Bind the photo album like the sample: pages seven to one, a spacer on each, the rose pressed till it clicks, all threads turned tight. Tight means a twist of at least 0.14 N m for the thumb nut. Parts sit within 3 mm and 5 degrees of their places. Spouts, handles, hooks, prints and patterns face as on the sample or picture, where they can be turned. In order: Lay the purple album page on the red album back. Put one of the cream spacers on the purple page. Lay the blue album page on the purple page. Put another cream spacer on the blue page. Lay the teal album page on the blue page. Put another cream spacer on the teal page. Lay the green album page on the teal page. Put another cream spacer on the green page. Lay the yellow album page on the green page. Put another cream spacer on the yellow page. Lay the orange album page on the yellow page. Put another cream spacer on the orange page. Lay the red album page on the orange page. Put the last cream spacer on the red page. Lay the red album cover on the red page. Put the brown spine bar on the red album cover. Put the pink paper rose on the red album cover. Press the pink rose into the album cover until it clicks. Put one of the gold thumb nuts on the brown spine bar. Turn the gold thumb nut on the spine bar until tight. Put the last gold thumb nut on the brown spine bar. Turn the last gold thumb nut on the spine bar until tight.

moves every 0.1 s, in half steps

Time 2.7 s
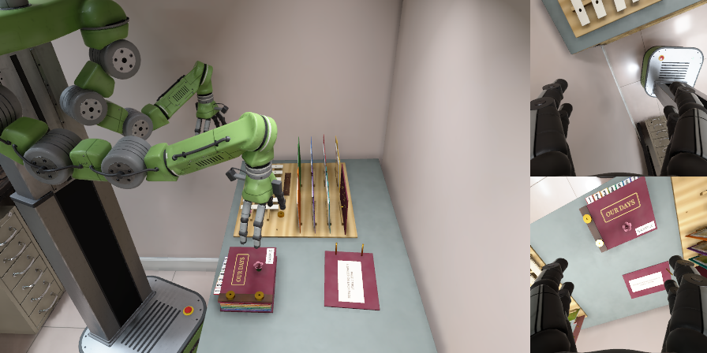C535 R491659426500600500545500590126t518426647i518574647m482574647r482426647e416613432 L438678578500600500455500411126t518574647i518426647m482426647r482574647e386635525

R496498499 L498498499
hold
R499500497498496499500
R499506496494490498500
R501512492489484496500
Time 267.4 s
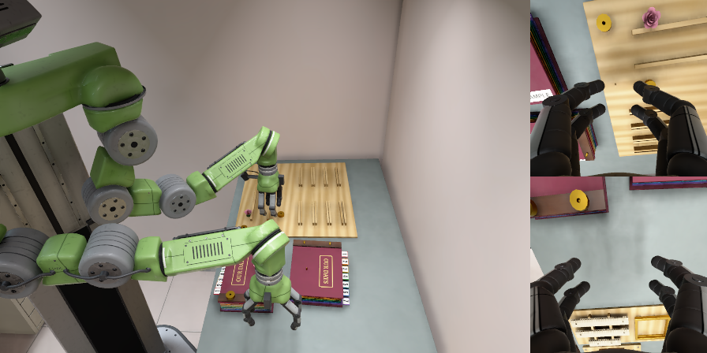C535 R494700387500600500599500485091t518444647i518551647m482552647r482450647e417633379 L493702493501600499526500597036t518526646i518474646m482474647r482526646e429653450

Rt500503500i500501500m500500499r500498500 L430508566501506503500
Rt500502500 L436516560502506501500
Ri500504500m500503500 L450526546502506501500
L466530530502504501500
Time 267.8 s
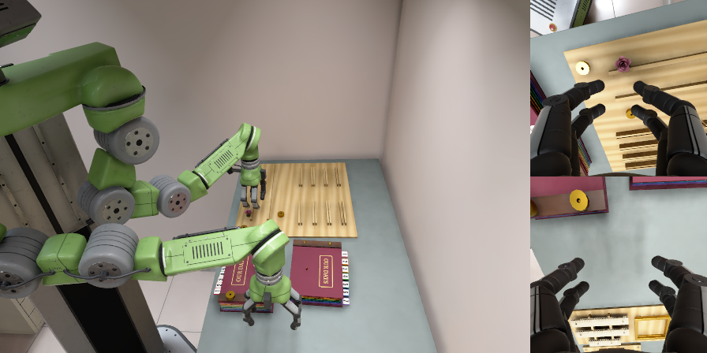C535 R494700387500600500599500485087t518448647i518551647m482551646r482448647e417633379 L479706506501600499531500595036t518526646i518474646m482474647r482526646e426654451

L479530516502504501500
L492524505
L497514501
hold
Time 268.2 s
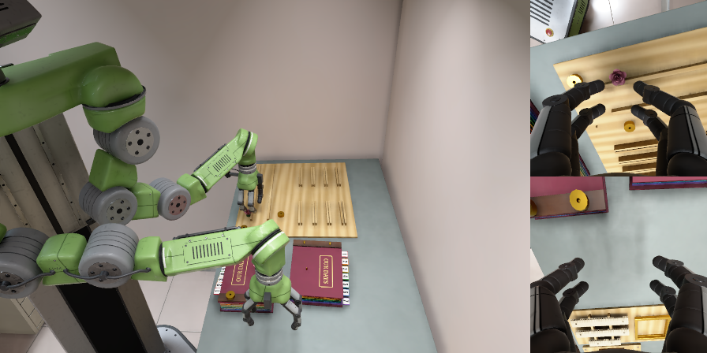C535 R494700387500600500599500485088t518448647i518552647m482552647r482448647e417633379 L477712508500600500533500595036t518526646i518474646m482474647r482526646e425656451

hold
L496498499
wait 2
R496498499 L496498499
R494498498 L495498496
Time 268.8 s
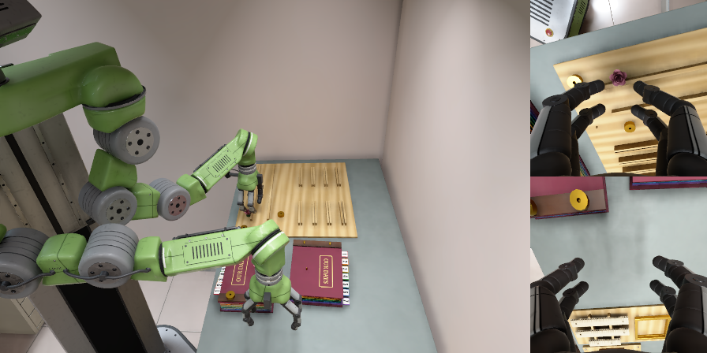C535 R494700386500600500599500485088t518448647i518552647m482552647r482448647e417633379 L477712508500600500533500595036t518526646i518474646m482474647r482526646e425656451

hold
hold
hold
Rt500504500i500497500m500498500r500502500 L499504502
Rt500507500i500495500m500492500r500508500 L497512501
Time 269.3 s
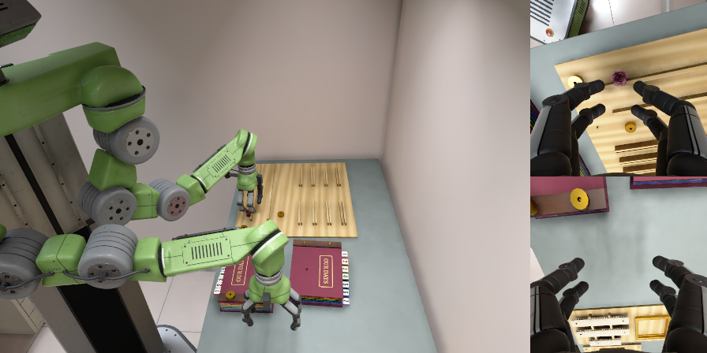C535 R494700386500600500599500485087t518449647i518552647m482552647r482448647e417633379 L477712508500600500533500595036t518526646i518474646m482474647r482526646e425656451

Rt500506500m500495500r500504500 L497518501500502500500
Rt500503500i500495500m500495500r500505500 L498520499
Ri500495500m500495500r500505500 L498522499
Ri500495500 L497520501
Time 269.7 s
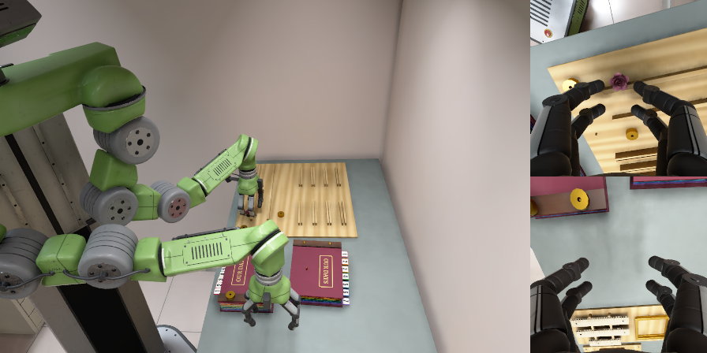C535 R494700386500600500599500485076t518454647i518546647m482546647r482454647e417633379 L477717508500600500533500594036t518526646i518474646m482474647r482526646e425658451

Rt500501500r500503500 L497514501
Rt500503500 L498506499
Rt500501500i500497500m500497500r500503500 L498502499
Rt500505499i500491499m500491499r500510499
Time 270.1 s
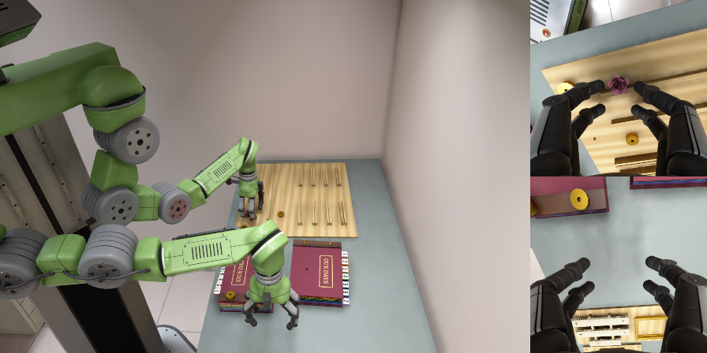C535 R494700386500600500599500485070t518456647i518542647m482542647r482457647e417633379 L477719508500600500533500594036t518526646i518474646m482474647r482526646e425659451

Rt500501500i500498500m500498500r500502500
Rt500501500i500502500m500502500r500498500
Rt500502500i500498500m500498500r500502500 Lt500498500i500502500m500503500r500498500
Rt500509500i500491500m500491500r500509500 Lt500495500i500505500m500505500r500496500
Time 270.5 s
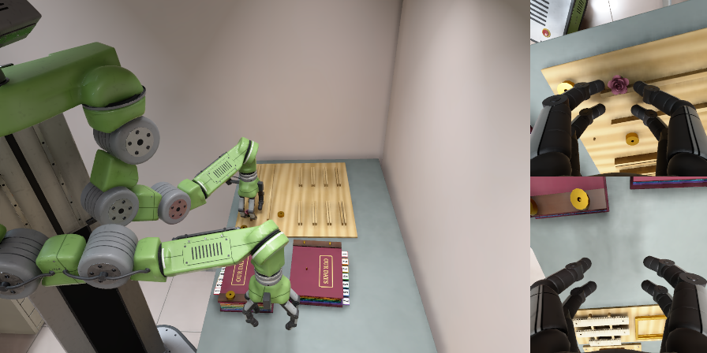C535 R494700386500600500599500485066t518458647i518540646m482540647r482460647e417633379 L477719508500600500533500594035t518526646i518474646m482474647r482526646e425659451

Rt500512500i500488500m500488500r500512500
Rt500512500i500488500m500488500r500512500 Lt500495500i500505500m500505500r500496500
Rt500512500i500488500m500488500r500512500 Lt500495500i500505500m500505500r500496500
Rt500512500i500488500m500488500r500512500 Li500505500m500505500r500496500
